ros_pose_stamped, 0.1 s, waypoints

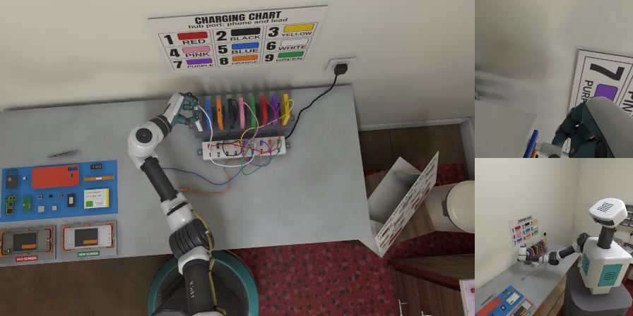R 496 -578 1013, -50 -68 -54, 78 -63 6, 0, tips 17 36 105, 19 57 107, 7 45 63, -11 43 56, -22 42 51. Base. Camera 166 -430 2091, 13 -11 -99, -70 -71 -1
pose: {position: {x: 0.4956, y: -0.5783, z: 1.0127}, orientation: {x: 0.797, y: 0.365, z: -0.422, w: 0.231}}
gripper: {position: 0.0000}
thumb: {thumb_x: 0.0167, thumb_y: 0.0363, thumb_z: 0.1053}
index: {index_x: 0.0185, index_y: 0.0571, index_z: 0.1071}
middle: {middle_x: 0.0067, middle_y: 0.0447, middle_z: 0.0630}
ring: {ring_x: -0.0105, ring_y: 0.0432, ring_z: 0.0558}
little: {little_x: -0.0221, little_y: 0.0416, little_z: 0.0508}
base: {forward: 0.0000, left: 0.0000, turn_left: 0.000}

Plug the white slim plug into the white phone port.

pose: {position: {x: 0.4950, y: -0.5777, z: 1.0099}, orientation: {x: 0.806, y: 0.331, z: -0.429, w: 0.237}}
gripper: {position: 0.0002}
thumb: {thumb_x: 0.0204, thumb_y: 0.0573, thumb_z: 0.0923}
index: {index_x: 0.0235, index_y: 0.0361, index_z: 0.0931}
middle: {middle_x: 0.0068, middle_y: 0.0448, middle_z: 0.0629}
ring: {ring_x: -0.0105, ring_y: 0.0431, ring_z: 0.0553}
little: {little_x: -0.0212, little_y: 0.0404, little_z: 0.0522}
base: {forward: 0.0003, left: 0.0002, turn_left: 0.000}
